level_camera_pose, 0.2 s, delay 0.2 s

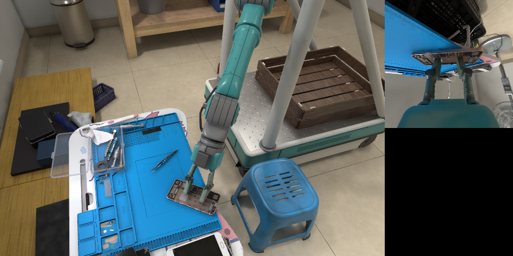R 13 648 378, -27 82 -50, 88 0 -47, 36. Camera 673, 0 72 69, 100 -1 0
R503662344473582450588500453036

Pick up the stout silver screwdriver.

R504662346473582450588500453036
